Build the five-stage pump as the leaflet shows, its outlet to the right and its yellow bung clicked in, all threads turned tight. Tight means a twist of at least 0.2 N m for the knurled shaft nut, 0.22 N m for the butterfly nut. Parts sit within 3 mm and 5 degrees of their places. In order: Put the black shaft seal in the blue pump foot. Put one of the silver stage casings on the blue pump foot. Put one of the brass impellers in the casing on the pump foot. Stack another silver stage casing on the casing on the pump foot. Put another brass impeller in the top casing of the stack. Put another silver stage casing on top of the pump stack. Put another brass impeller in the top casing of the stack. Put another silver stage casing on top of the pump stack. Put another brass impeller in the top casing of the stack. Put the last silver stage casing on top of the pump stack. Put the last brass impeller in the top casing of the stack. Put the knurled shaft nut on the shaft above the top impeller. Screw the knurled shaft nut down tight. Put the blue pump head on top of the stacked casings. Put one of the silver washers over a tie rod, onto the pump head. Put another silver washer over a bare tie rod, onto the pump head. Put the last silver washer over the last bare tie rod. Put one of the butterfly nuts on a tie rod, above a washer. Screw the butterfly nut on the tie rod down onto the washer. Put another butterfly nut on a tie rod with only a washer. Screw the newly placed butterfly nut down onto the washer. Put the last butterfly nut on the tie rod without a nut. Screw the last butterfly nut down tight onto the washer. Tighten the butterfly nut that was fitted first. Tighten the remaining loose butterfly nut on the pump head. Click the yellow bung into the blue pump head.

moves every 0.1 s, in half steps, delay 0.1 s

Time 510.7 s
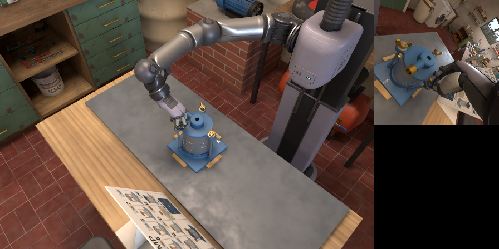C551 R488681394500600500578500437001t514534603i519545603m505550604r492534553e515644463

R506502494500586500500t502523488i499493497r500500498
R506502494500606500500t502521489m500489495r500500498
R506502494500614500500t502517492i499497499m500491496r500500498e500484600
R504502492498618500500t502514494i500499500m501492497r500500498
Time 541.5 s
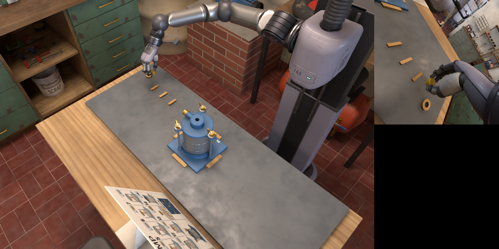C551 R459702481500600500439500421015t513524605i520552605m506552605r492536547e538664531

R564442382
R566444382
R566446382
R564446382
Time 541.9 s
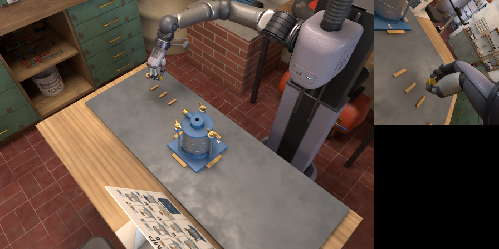C551 R468693463500600501439500421014t514525604i520552605m505552605r492536547e537661531

R564446382
R564446380
R566446380
R566446382
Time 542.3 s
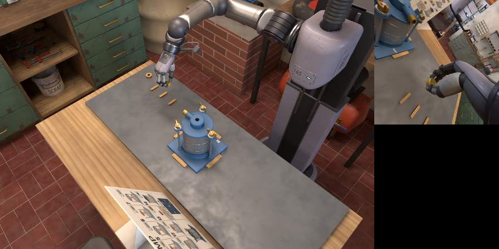C551 R479684442500600500439500421014t514525604i520552605m505552605r492536547e530650524

R566446382
R566446382
R566448380
R566452380
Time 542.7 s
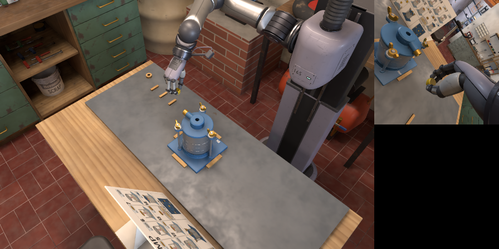C551 R488676426500600500439500421014t514525604i520552605m505552605r492536547e525641517

R566458378
R566470380
R564484384
R552508408
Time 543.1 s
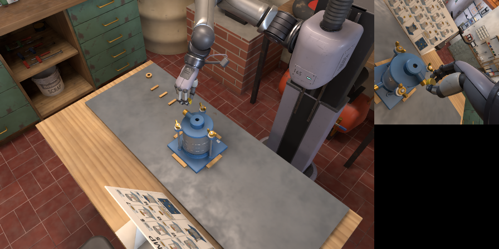C551 R498670407500600501439501421014t514525604i520552605m505552605r492536547e522627502

R538526436
R520528466
hold
hold
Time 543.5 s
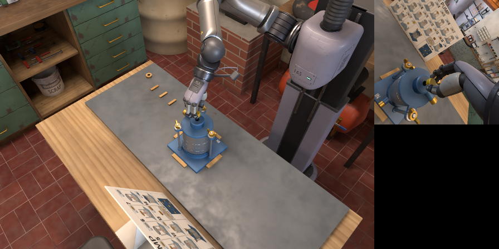C551 R503673397500600500439501421014t514525604i520552605m505552605r492536547e521621491

R504500498
hold
hold
hold
hold
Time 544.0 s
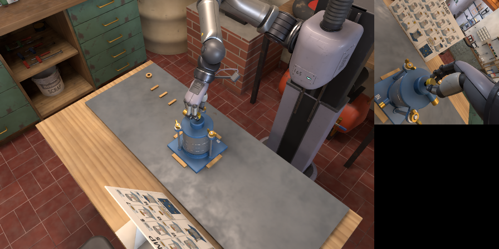C551 R504674396500600500439500421014t514525604i520552605m505552605r492536547e521621490

hold
R502504498500500502500
R500508498
R500514498
R500514500
R502510500
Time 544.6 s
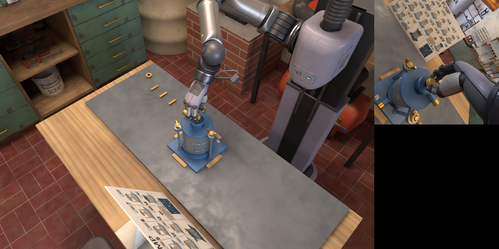C551 R503675396500600500439500421014t514525604i520552605m505551605r492536547e520621490

hold
hold
hold
Rt502528488i498488495m499485492
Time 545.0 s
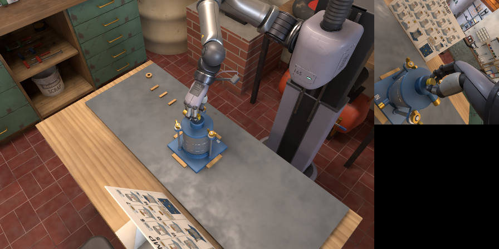C551 R503676396499600500439499421014t514525604i520552605m505551605r492536547e520622490

Rt504540477i496481491m499478487
R502510498t505542475i496480491m500477486
R500518498
R500526500i500478490
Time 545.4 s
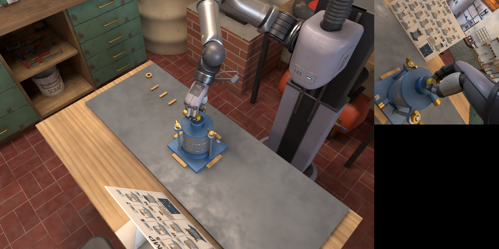C551 R504676396499600500439499421012t515526604i519551605m503551605r492536547e520622490

R500530498t503540475
R500530498i496480491
hold
Rt504540474i495480490m500479488
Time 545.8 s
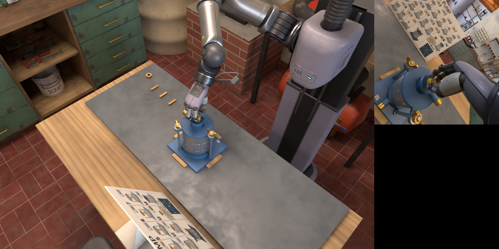C551 R504677397499600499439499421011t515527604i522551605m504551605r492536547e520622490

hold
hold
R500512498t502535481i496483493m500481491
R500506498500500500500t501530486i497486494m500484492
R500498498t500526489i498487495m500486493
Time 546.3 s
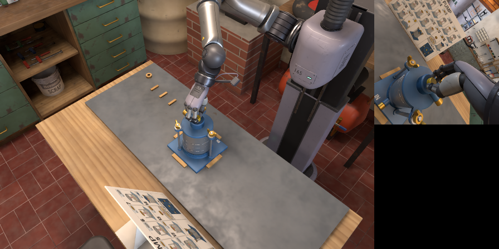C551 R504678396499600499439498421012t515527604i519552605m504551605r492536547e520622490

R500494500t500523491i499489496m501487494
R500494500t500522492m502489495
R500494500t500520493i499491497
Rt499517495i499493498m500491497
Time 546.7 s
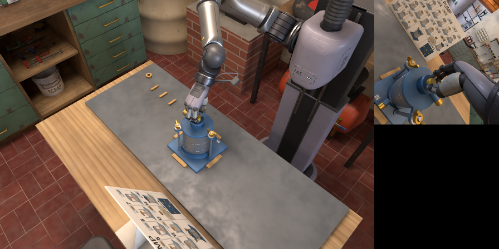C551 R504677396499600499439499421013t515525604i520551605m505551605r492536547e520622490

Rt498514496i499495498m500493497
Rt498515495i498494498m500492496
Rt499516495m500491496
Rt499518494i498492498m500490496
hold
Ri499493498
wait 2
Rt499509498i499497499m500495498
Rt499500500i499500500m500499500
Rt500499500i500502500m500502500
Rt500498500i500503500m500503500
Rt500497500i500504500m500504500
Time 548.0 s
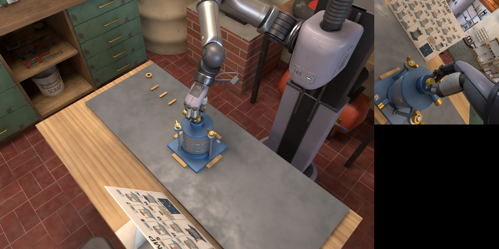C551 R503677396499600499439498421018t515523605i521553606m505553606r492536547e520622490

Rt499493500i500507500m500508500r500499502
Rt498495500i499506500r500499504
Rt498498499m500504499r500498505
Rr500499505
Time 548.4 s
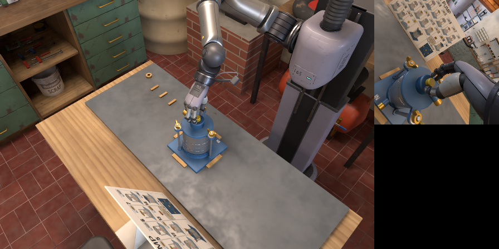C551 R503677396499600499439498421029t515518605i521560606m505560606r492535549e520622490

Rr500499504
Rt499500500
Rr500500502
hold
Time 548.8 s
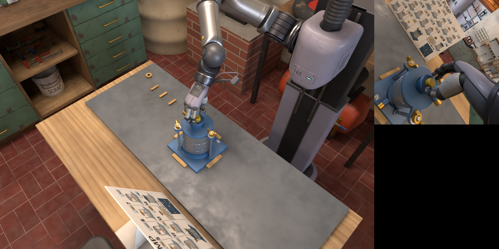C551 R503677397499600499439498421030t513518604i520561606m505560605r492534555e520622490

hold
R504476500t500491500i500508500m500509500
R506454500t500485500i500515500m500515500
R514432508500500502500
R526426520
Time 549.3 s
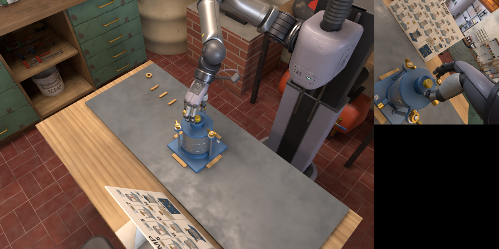C551 R504673397499600499439498421050t513508605i520571606m505571605r492534556e521621491

R546432538e516492544
R560442554e516500556
R566454558e516506558
R560466552
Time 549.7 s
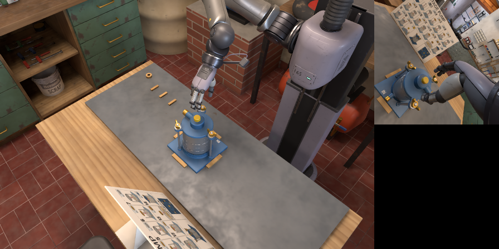C551 R511662404498600499439498421060t513503604i520576606m505575605r492534556e524619499

R542478534
hold
hold
hold
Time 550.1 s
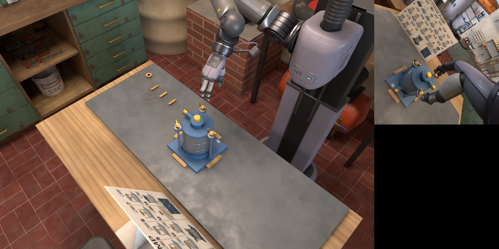C551 R517659408498600499439498421060t513503604i520576606m505575605r492534556e525620503

hold
hold
hold
hold
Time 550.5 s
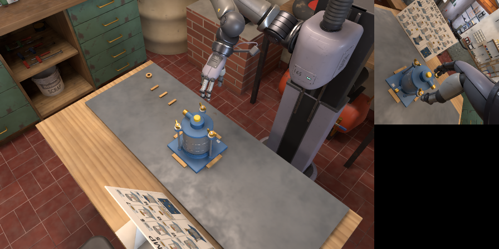C551 R516659408498600499439498421060t513503604i520576606m505575605r492534556e525620503

hold
hold
hold
hold
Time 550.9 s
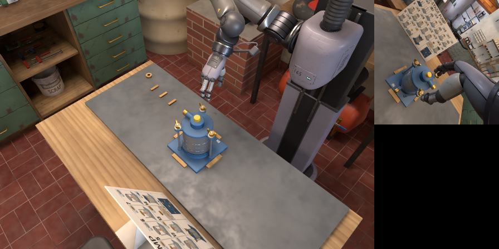C551 R516659408498600499439498421060t513503604i520576606m505575605r492534556e525620503

done
